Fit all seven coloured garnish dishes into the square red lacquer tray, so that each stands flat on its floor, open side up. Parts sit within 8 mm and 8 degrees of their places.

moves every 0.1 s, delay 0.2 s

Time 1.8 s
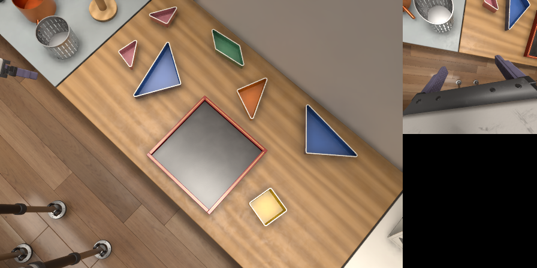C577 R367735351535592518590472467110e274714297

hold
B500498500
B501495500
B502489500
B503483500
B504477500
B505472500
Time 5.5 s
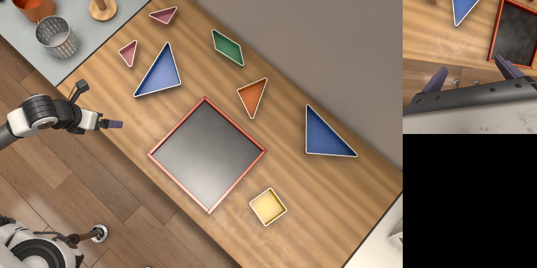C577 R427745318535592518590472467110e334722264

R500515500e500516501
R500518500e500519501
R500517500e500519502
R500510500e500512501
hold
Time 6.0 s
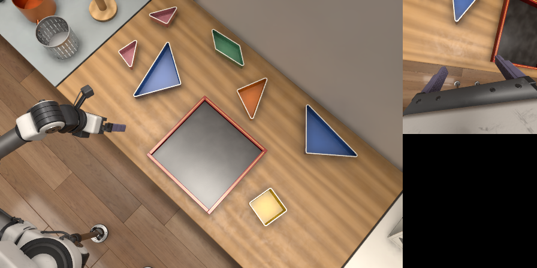C577 R427755318535592518590472467110e334732264

hold
hold
hold
R501500500
R508500499501502500500
R517501499502503500493
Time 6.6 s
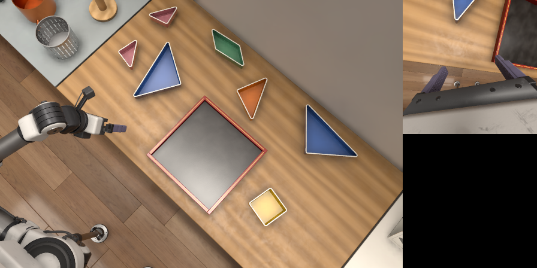C577 R427756318535592518590472467110e334735264

R528501498503506501500
R538500498503508501487
R547500497504509500500
R552501497505510499494
R555501497506511499500
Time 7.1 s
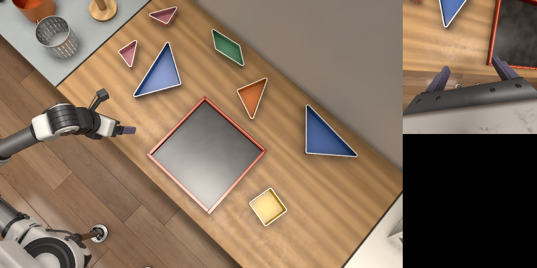C577 R438756317536591519588474459097e339733272

R556501497506511500494
R556500497506511499500
R556500497506512499494
R556501496505512498500e543499529
R556500496505511498494e546501527
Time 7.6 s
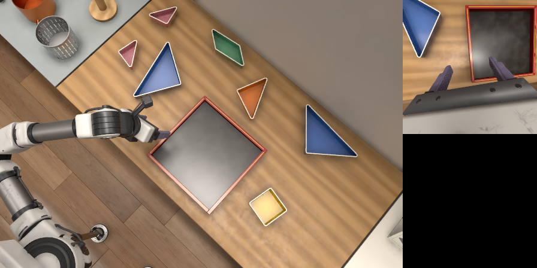C577 R467756316540589520578479441085e357728292

R556500496506511498500e545498524
R556501496506512498494
R556499496505512497500
R556500495505512497493
R556501494505512497500
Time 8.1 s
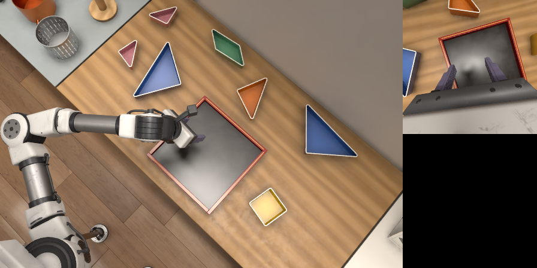C577 R496757314546586520563484424067e381726306

R556501494505513496494
R555500494505513496500
R555501493505512496493
R556501493505512496500
R556501493505513495494
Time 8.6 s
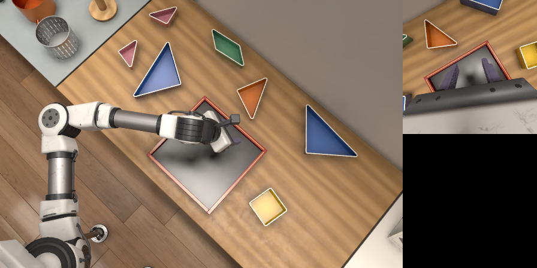C577 R525757311555582515543488411054e405726311

R555501492505513495500
R555501492504513495493
R555502491504513495500
R555504492503513494495
R555507492503512495500
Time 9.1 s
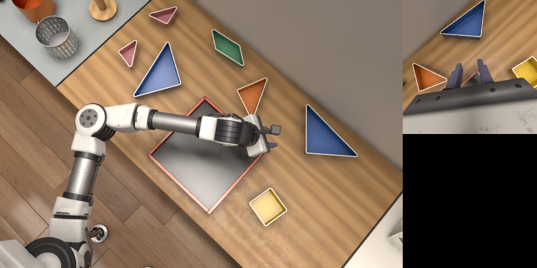C577 R555758307563577509521494402034e429728310

R554510492503511495496
R553514492502510495500
R550518494502509496500
R541520496501506497500
R530519497501503498500
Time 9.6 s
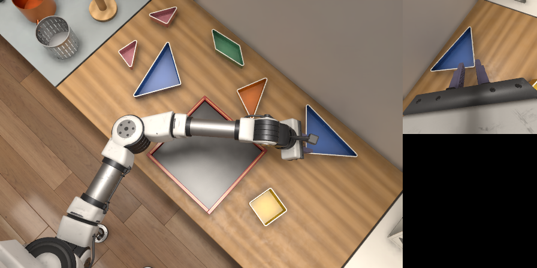C577 R583761302570571498499498400025e453732303

R519515499
R511511500
R506507501
hold
hold
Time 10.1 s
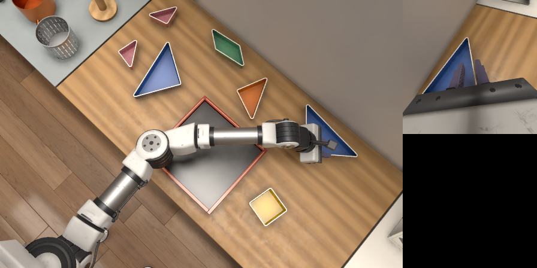C577 R598770300572569495493500400025e466736294

hold
hold
R503504499
R505508498499501500500
R505519497
R503528499
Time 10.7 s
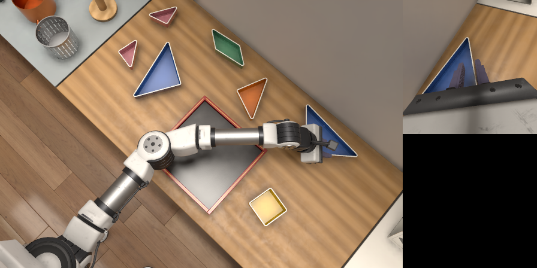C577 R599771301572569495493500400025e467737293

R501526499
R500517500
R500509500501500499500
R500506500
hold
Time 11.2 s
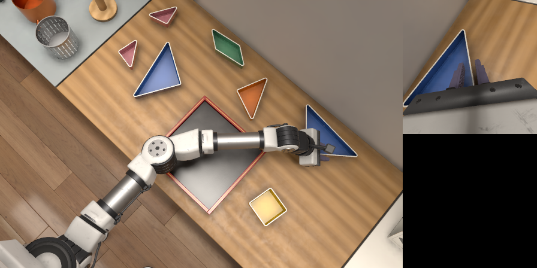C577 R600781300572569494493499400025e469742291

hold
R500500500500500500475
hold
hold
hold
hold
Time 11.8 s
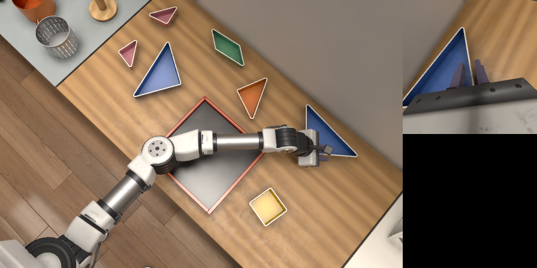C577 R600783300572569495492500400017e468743291

hold
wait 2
R500493500
R500485500
R498473501500499500500
R493466502501497500500
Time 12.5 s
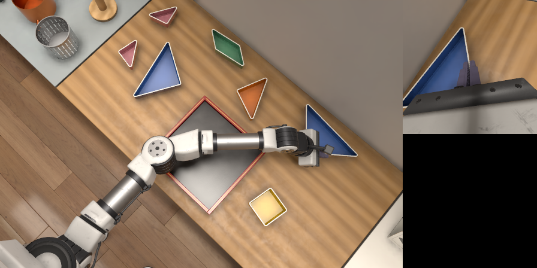C577 R600782300572569494493500400003e468742291

R478467506501489500500
R461476509501481500500
R450487511501475499500e454489528
R447495511500474499500
R446499512500473500500
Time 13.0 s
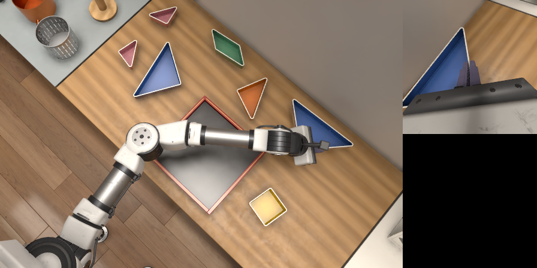C577 R589768302572569509512500401003e459734299

R445499512500473500500
R445499511501473500500
R445500511501473500500
R445500512501473500500
R445500512500473500500
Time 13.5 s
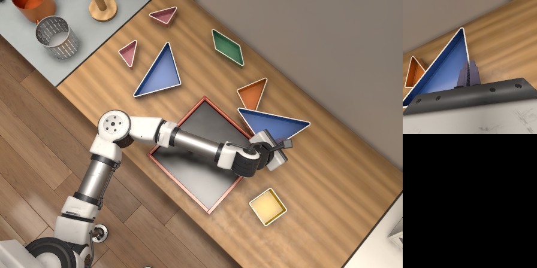C577 R560768307560569541557500418003e440732308

R445500511500473501500
R445500510500473501500
R445500510501473501500e487488503
R444500510501473501500
R444499510500473501500
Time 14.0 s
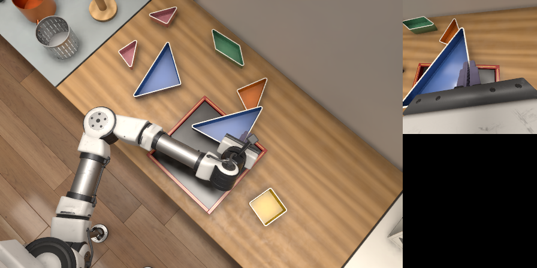C577 R532768313534569564589499454003e430733310

R446501510500474501500
R456505508500478501500
R467509505500483501500
R480512503500490501500
R490512502500495501500
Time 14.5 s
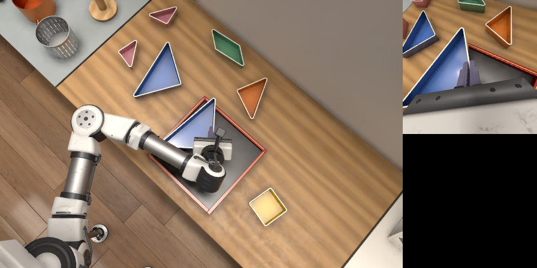C577 R506769317504569572600499496003e422732311

R497509501
R500506500
R500503499500500501500
R500501499
R500500500
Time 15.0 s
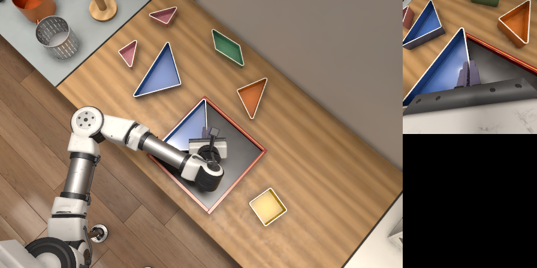C577 R502774318498569572600499503003e420735311

hold
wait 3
Re507414498
R498499500e512387492
hold
R496498501
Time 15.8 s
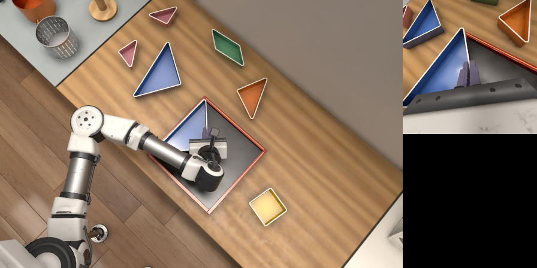C577 R503775318499569572600499502003e421728311

hold
hold
hold
R499501498499500502500
R498503498498500502500
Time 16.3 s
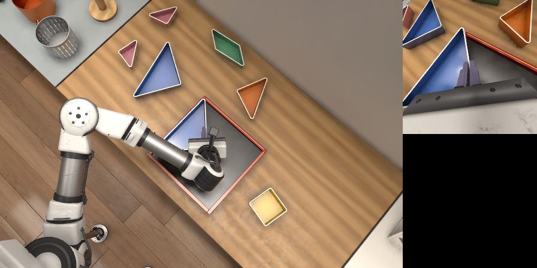C577 R501774319498569572600500504003e423707309

R498504498
R499505499
R500506500
R500505500
R500505500
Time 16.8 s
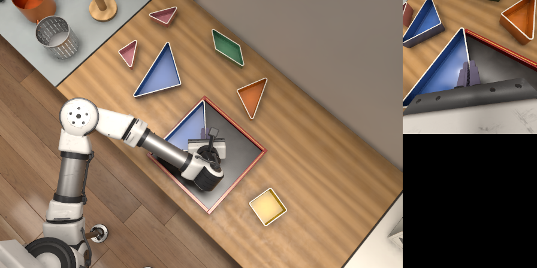C577 R501776318497570571600501504003e423708309

R500505500
R500506500
R500505500
R500504500
R500503500
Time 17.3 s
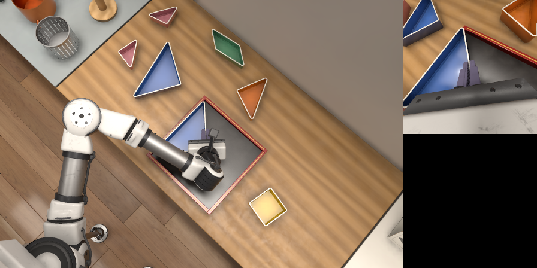C577 R501779318497570571600501504003e424710310

hold
R499501499499500501500
hold
hold
R500501500499500500511
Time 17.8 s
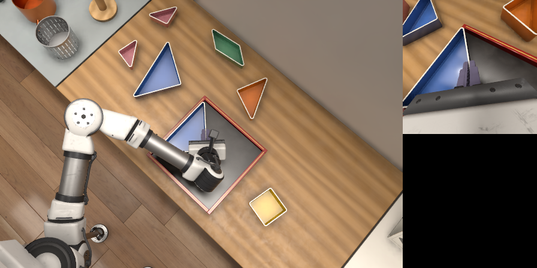C577 R501781318497570572600501504003e424711310

hold
hold
hold
hold
R500500500499500500500
R500498500
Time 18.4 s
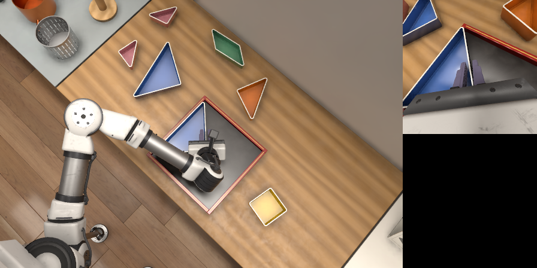C577 R501781318497570571600501503014e424711310

R500491500
R498482501500501500500
R496473504500504500500
R491471510500509500503
R483479519499517500500
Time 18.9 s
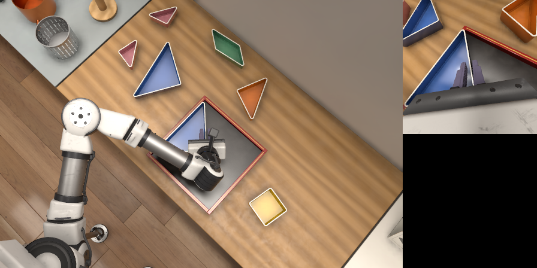C577 R501777318497571571600501503014e423709310

R477490526499524500500
R474497528499527501500
R474499528499527501500e427495482
R473499528499527501500e432495476
R473499527499527501503e438496473
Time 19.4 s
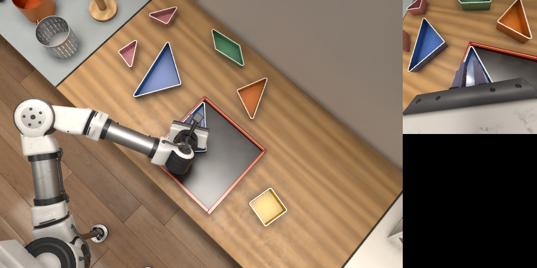C577 R491769328519572567596501471017e395702306

R473500527499527501500e446495472
R474500526499527500500e456502475
R476500525499525500500e464510480
R478500523499524500503e473512485
R479501522500523501500e482515491
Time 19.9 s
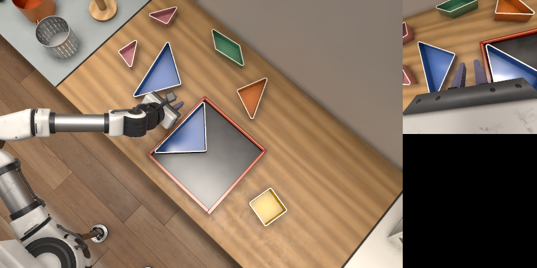C577 R477768342547573549571502430020e365700293

R480501522500522501500e483532496
R484504520500521500500e488549502
R491512517499518500500e498547507
R499517513500513501500e506532509
R504515508500507501500
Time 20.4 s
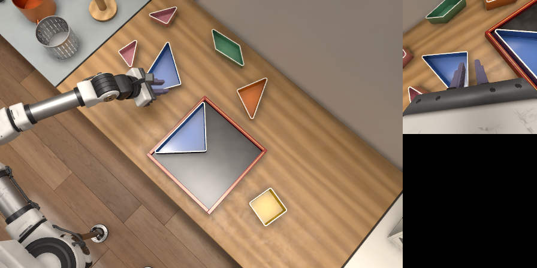C577 R467769354562573527539501408023e355714289

R505510503
R504506501
hold
hold
hold
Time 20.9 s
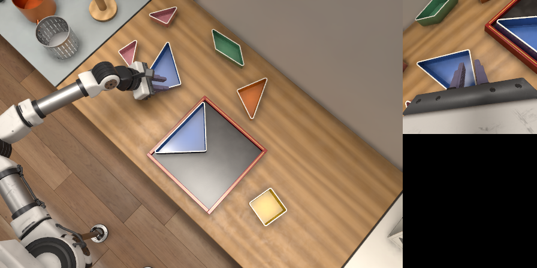C577 R468775358565574519527501404023e358724292

hold
hold
R501500499
hold
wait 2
R500505499500500499500
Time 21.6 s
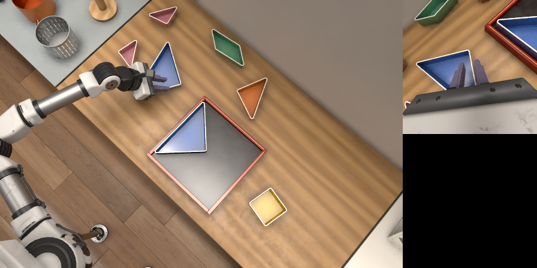C577 R468775357564574519527501404023e358723293

R500511497500499498500
R499516498500499498500
R500517500
R500514500
R500508500
R500503500
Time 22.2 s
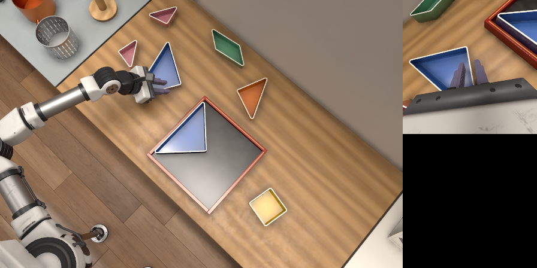C577 R468781357566573520528501404023e357727292

hold
hold
R500500500500500500477
hold
hold
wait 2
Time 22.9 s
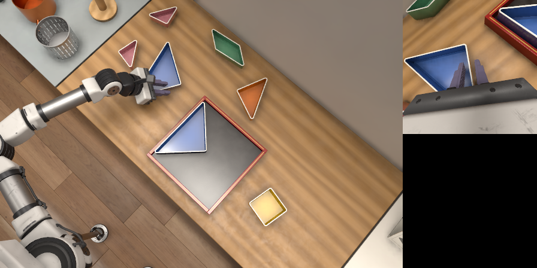C577 R468783357566572520528501404023e357728292

hold
hold
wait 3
R500493500
R500485500
R500472500
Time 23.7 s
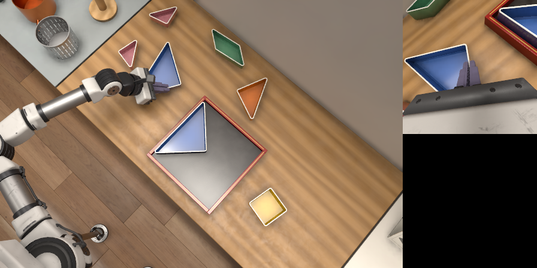C577 R468783357566572520528501404003e357728292

R501463498501499500500
R508461493501494500500
R517465487501488500500
R526477484501484500500
R530490485501482500500
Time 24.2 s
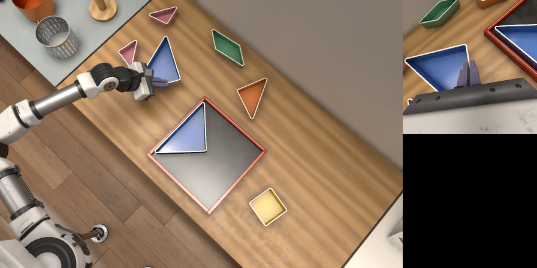C577 R469769356565573522532500405003e357719291

R533498485501481500500e531468511
R533499485501481500500e528494516
R532498484501480499500e529506519
R529498482501480499500e533503518
R526498476501480499500e537498516
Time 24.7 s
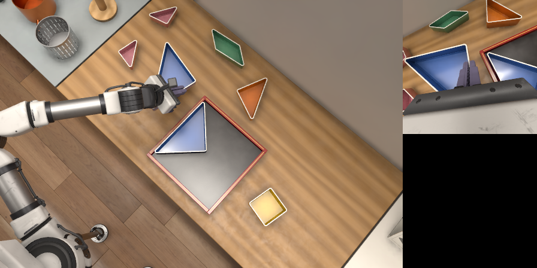C577 R485764347554573542560501420003e369701296

R522498470501480499500
R517498465500481499500
R513499459500481500500
R509500454500481500500
R506500449501481500500
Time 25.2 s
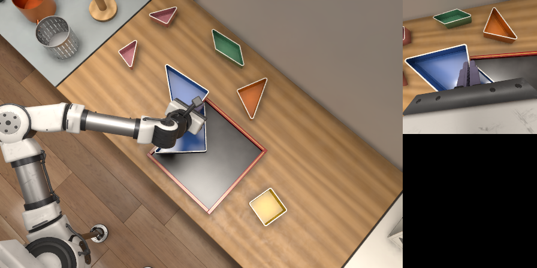C577 R497763334537572558584501446003e387701304

R503500446500481500500e554492503
R501500444500481501500e557493501
R500501444500481501500e560494497
R501503446500482501500e561493492
R502506456500485501500e553498491
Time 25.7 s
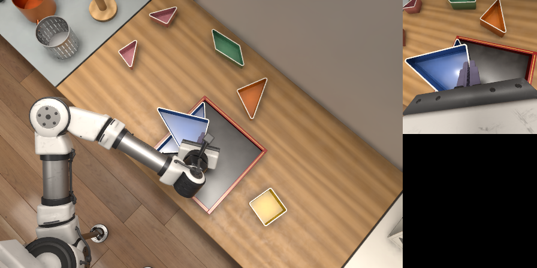C577 R501763308515572568598500478003e414698307

R503508468500488501500e542506493
R502512481499492501500e527509496
R501513491499496501500e515507498
R501509497
R500506499
